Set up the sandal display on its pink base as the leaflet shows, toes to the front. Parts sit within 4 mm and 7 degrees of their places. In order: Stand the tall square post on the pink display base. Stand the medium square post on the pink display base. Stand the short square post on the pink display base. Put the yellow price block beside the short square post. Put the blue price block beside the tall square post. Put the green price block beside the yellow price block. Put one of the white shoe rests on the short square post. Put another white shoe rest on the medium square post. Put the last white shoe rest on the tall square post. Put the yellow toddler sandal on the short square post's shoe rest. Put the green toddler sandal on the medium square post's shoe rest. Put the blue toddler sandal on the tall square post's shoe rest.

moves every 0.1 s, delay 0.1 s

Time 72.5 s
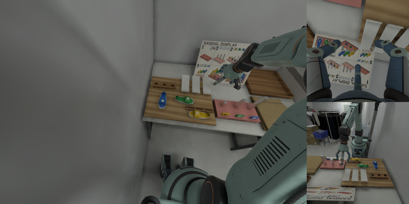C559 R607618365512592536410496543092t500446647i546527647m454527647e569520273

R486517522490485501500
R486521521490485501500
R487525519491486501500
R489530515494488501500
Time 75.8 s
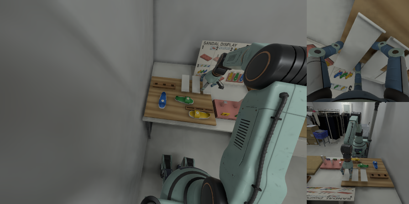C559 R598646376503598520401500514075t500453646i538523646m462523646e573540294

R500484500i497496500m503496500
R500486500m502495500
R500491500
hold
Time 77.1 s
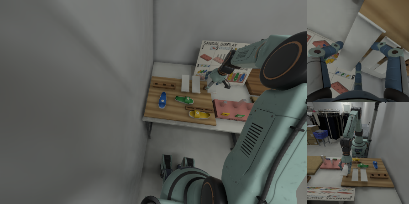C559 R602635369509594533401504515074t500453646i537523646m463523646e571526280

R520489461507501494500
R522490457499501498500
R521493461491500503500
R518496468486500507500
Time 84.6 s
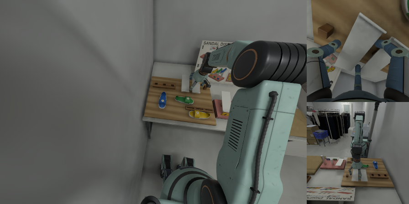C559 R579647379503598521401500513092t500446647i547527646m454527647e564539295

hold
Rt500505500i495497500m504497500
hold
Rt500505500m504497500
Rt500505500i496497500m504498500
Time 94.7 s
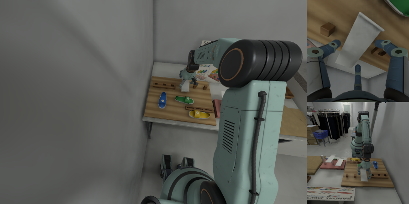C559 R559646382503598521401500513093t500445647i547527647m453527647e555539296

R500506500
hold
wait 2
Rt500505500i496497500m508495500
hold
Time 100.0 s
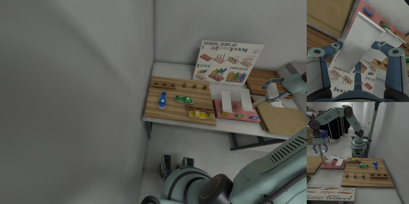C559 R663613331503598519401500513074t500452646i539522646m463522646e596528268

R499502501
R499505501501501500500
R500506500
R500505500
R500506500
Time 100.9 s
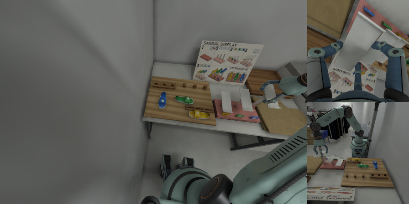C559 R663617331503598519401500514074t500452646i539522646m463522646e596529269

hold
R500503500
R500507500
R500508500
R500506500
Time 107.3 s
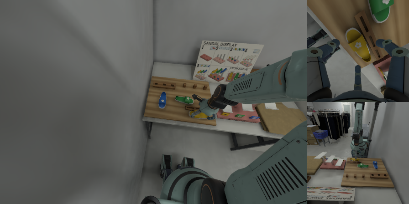C559 R573643316502599517593492536098t500443647i549528646m451528646e559510258

hold
R500506500t500512500i489494500m511494500
R500514500
R500521501500499499500i490494500m511494500
R499524501t500511500i490494500m510494500
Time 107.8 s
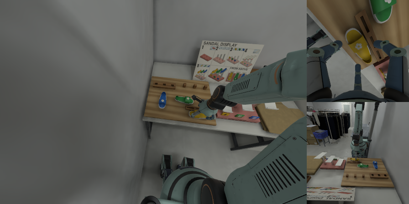C559 R573647316502599517593492536077t500453647i540523647m460524646e560513263

R499521500t500503500i496498500m504498500
R500515500t500503500i497498500m503498500
R500508500t500501500i498499500m502499500
R500504500t500506499i492495499m507497499
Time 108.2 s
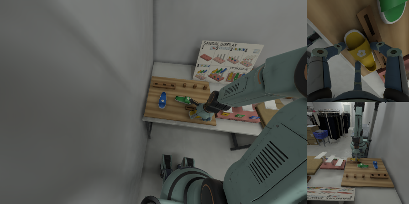C559 R573655317503599517593491537067t500458647i536521647m465520646e561516269

Rt500510498i487493497m511495498
Rt500510498i486492496m512495497
hold
R500501500i487492497
Rm511497498
hold
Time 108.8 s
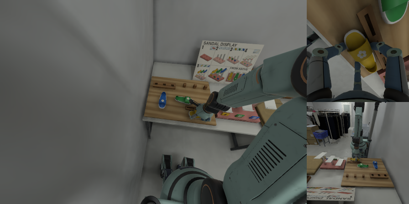C559 R573655317503598517593491537063t500461646i536521646m467518646e561516269

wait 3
R500500500
R500495500i488491497m512498498
R500489500
R500486500
R500486500
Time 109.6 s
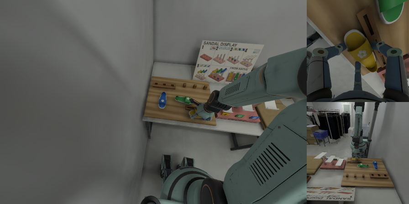C559 R573651317503598517593491537063t500461646i537520647m468519646e560514266

R500491500
hold
hold
hold
R504495501500498500500i486493497m510498498
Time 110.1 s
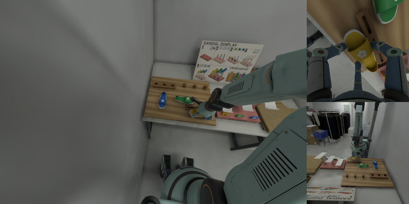C559 R573649317503599517593491537063t500461646i537520647m468519646e560513264

R508490502501496500500
R512488503503492499500
R515488504504488497500
R518489504505485496500
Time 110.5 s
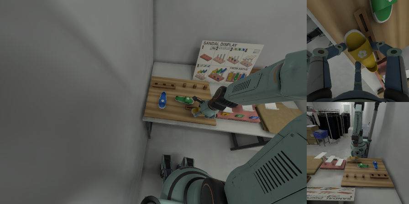C559 R577645318502598520589489545063t500461646i537521647m468519646e561511260

R518491504505483495500
R518492504505483494500
R518492504504483493500
R518492504504483492500
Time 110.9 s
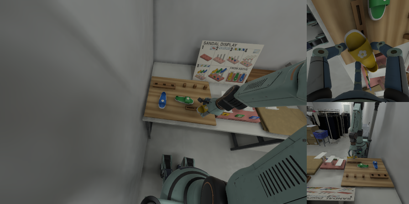C559 R585641320504596528574478564063t500461646i537521647m468519646e562510257

R518492504503483492500
R519493504502482493500t501507499m510498498
R519493505501482493500
R519494505500483493500
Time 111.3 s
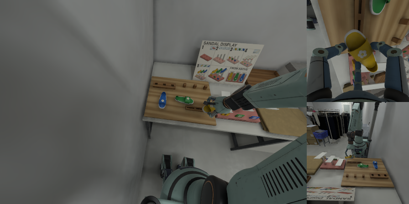C559 R593637322506594533552469580063t500461646i537521647m468519646e563510256

R520493505500483493500
R520494505499482494500
R520494505498482495500
R520494506497482497500
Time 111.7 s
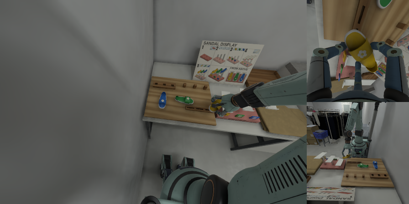C559 R602634324506594534525466591063t500461647i537521647m468519646e566511257

R520495506496482498500
R520495506497482498500
R520495506497482499500
R520496506497482501500
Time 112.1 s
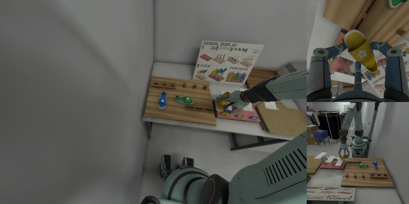C559 R610632327500595530498470595063t500461647i537521647m468520646e571513260

R521497506498482502500
R521498506499483502500
R520499506499484502500
R517504506500489501500t501506499m510499498
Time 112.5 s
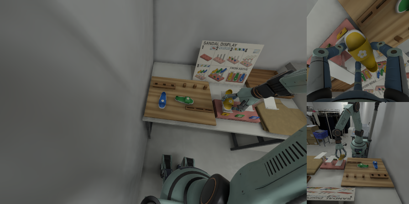C559 R619631329490596525473473592063t500461647i537521647m468520646e579518265

R513509506500494500500
R507511505
R502511503
hold
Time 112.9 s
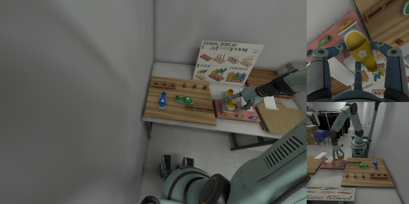C559 R624635331487596524466473590063t500461647i537521647m468520646e583522269

R500502501
hold
R500500500
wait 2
R500503500
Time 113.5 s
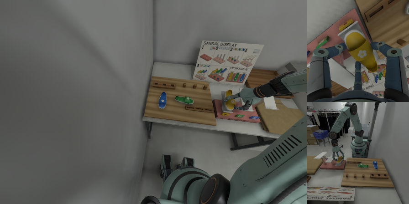C559 R624636332487596524466473590063t500461647i537521647m468520646e584522269

R500507500500501500500
R500509501
R500508502
hold
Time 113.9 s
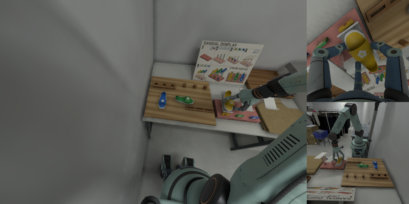C559 R624639332488596524467473590063t500461647i537521647m468520646e585523270

R500501500
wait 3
R500501500t500505499i489495498m507499499
Rt500502500i496498500m502500500
Rt500499500i501500500m499501500
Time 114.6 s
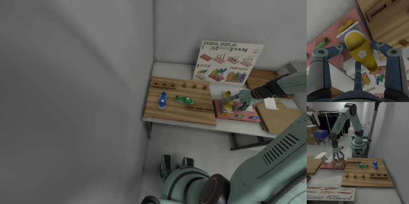C559 R624640332488596524467473590064t500461647i537521647m468520647e585524271

R500499500t500497500i503501500m497502500
Rt500495500i504502500m496503500
R500499500t500490500i508505500m490505500
R500494498t500492500i504503500m492504500
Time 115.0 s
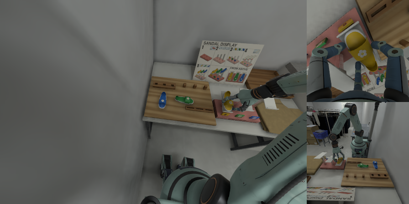C559 R624639332488596524467473590072t500457647i540523647m464522647e585524271

R500487497
R499479496t500499500i499500500m498500500
R495474496499501500500m499500500
R485476499498503500500
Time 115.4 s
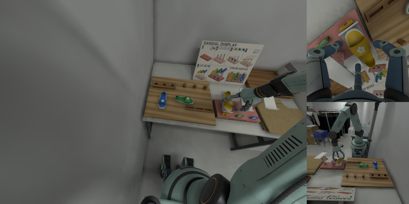C559 R623632331488596524467473590084t500450647i544525647m457525647e581520266

R473481505497505501500
R461489510495509500500
R452496514494512500500
R449502516493513500500
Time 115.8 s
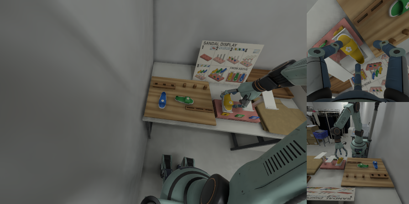C559 R610626333491598520477479595084t500450647i543525647m457525647e572515264

R448505517493513500500
R449508517493513500500
R450511517494514499500
R451513517494514499500
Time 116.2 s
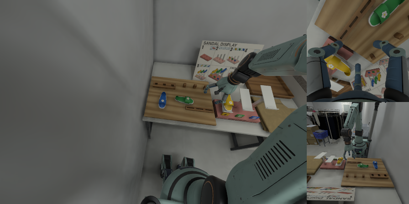C559 R587628340495599511496489599084t500450647i543525647m457525647e564516269

R451515517494514499500
R452517517494514499500
R454519516495513499500
R463520513497509499500
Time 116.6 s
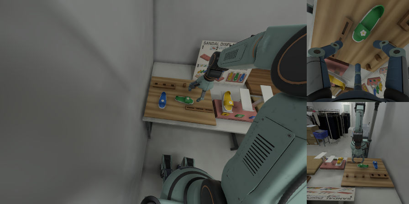C559 R566635348499600502517498599084t500450647i543525647m457525647e558522279

R473520509498505499500
R486517505
R496513502
R500508500
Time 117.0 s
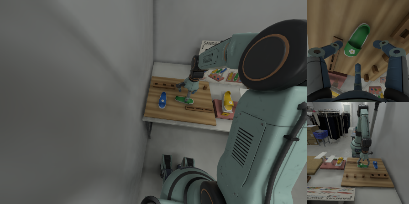C559 R556643351500600500524500597084t500450647i543525647m457525647e555527284

hold
hold
hold
hold
R501506500500501500500t500496500i503502500m496502500
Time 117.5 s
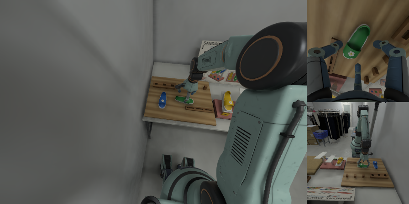C559 R556645351500600500524500597084t500450647i543525647m457525647e555527285

R501512500
R501518500500501500500
R501522499
R501521500
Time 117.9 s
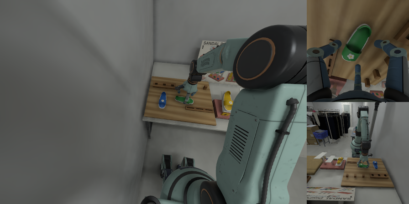C559 R557651351500600500525500597091t500447647i546527647m454527647e555530288

R501515500
R500507500
hold
hold
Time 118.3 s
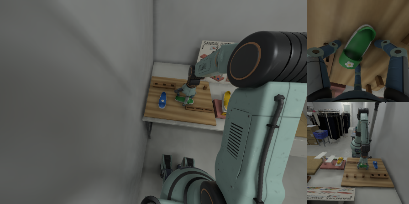C559 R557656351500600500525500597091t500447647i546527647m453527647e556532290

Rt500512500i490494500m510494500
hold
Rt500512500m510494500
Rt500505500i491495500m509495500
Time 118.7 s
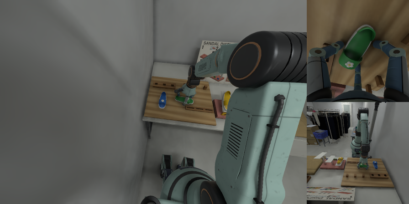C559 R557656351500600500525500597074t500457647i540523647m461523647e556532290

Rt500500499i496497500m500500499
Ri495497500m499500500
Rt500505499i498498499m504497499
Rt500509499i494496498m509494499
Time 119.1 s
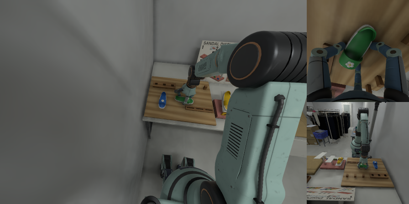C559 R557656351500600500525500597070t500457646i535521647m461523647e556532290

Rt500512498i490494497m514491497
hold
R500498500i492494498m511491498
R500492500i493493498m508492498
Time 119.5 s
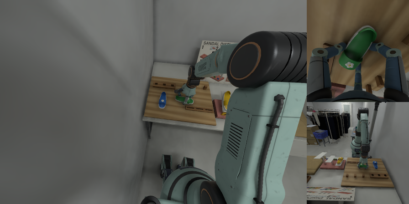C559 R557656351500600500525500597064t500460646i532520646m465522646e556532290

R500486500
R500485500
R500489500
R500495500
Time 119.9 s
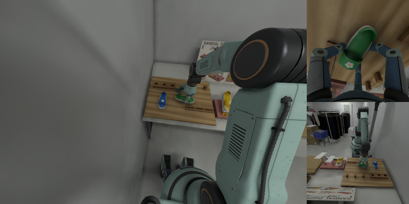C559 R557650351500600500525500597064t500460646i532520646m465521646e555529287

Ri494492498m507491498
hold
hold
R501493500
R504486499501502500500
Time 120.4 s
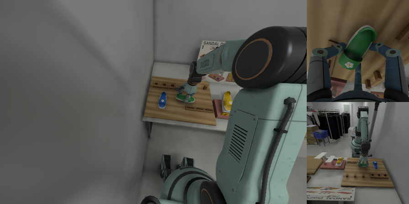C559 R557649351500600500525500597064t500459646i532520646m465521646e555529286

R512480497504505500500
R520476495507509500500i495493499m506490498
R523478493510511500500
R523482492512513499500
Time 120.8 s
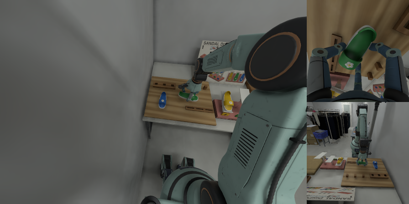C559 R563640349500600508534492594064t500459646i532520646m465521646e558521277

R524484493512514499500
R526486493512514500500
R527487492512514500500
R528487492511514500500
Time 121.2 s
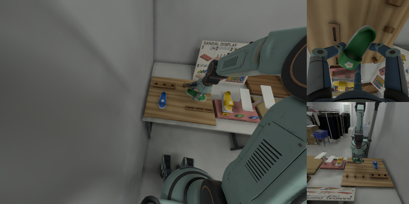C559 R574634347504597526553476582064t500459646i532519646m465520646e560515267

R530488492511515500500i496492498m506491498
R532489491510515500500
R533489491508516501500
R535488491506517502500
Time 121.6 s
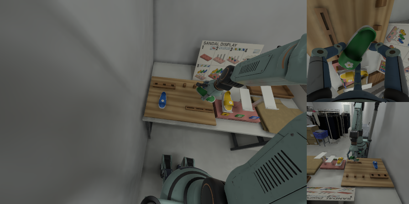C559 R588628343511591539569465563064t500459647i532519646m465520646e561511259

R537489491504518503500i497493499
R538490491502518504500
R538491491499517505500
R537491491498516506500
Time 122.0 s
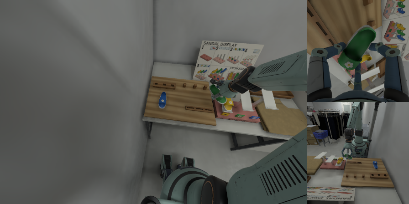C559 R604623339516590540585467540064t500459647i532519646m465520646e564511257

R537492492497516508500
R536493493496516509500
R534495493495515509500
R533495493495515509500
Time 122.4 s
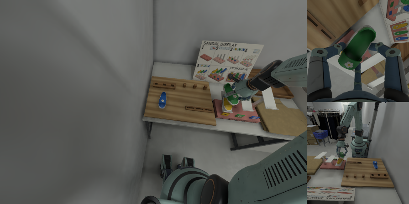C559 R620620336513594532596480519064t500459647i532519646m465520646e570513260

R534496493495515510500
R534497494496514510500
R536500494497513509500
R537502493498511507500
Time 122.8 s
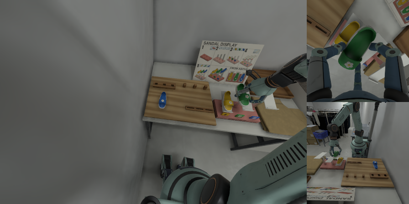C559 R635619332504597523600496498064t500459647i532519646m465520646e580518264

R528507496499507504500
R518512499500504502500
R508513501
R502511502
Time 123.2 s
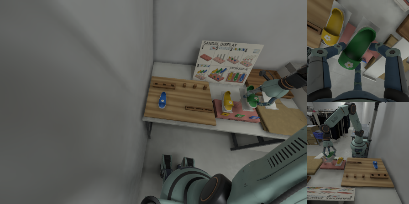C559 R645623331500598522599502489064t500459647i532519646m465520646e587523267

R499507501
hold
hold
hold
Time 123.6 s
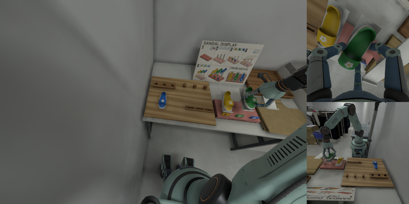C559 R645625331501598522599502489064t500459647i533519646m465520646e588523268

Ri498492499
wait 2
R502503501
R503507502
R502508503
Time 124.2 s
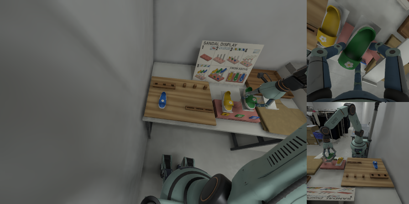C559 R646626332501598522599502489064t500458647i533518646m465520646e589524268

R500507502500499500500
R500505501
R500502500
hold
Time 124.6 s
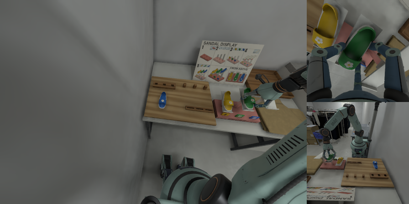C559 R646628332500598522599502490064t500458647i533518646m465520646e589525269

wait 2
R500501500t500509498i497495499m504494499
Rt500503500i499498500m501498500
Rt500499500i501501500m499500500
R500499500t500497500i503502500m497501500
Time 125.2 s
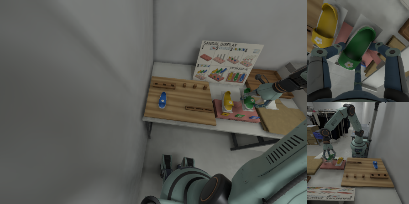C559 R646629332501598522599502490065t500457647i533519646m465520646e589525269

Rt500495500i505502500m495502500
R500499500t500484499i516509500m485509500
R500494499t500488500m488507500
R499487497m492505500
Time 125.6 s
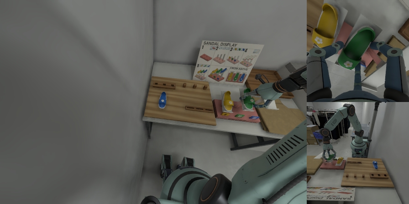C559 R646628332500598522599502490087t500446647i543524647m456525646e589525269

R498478495t500499500i504503500
R496472495
R485472496500500499500
R471476498501501498500
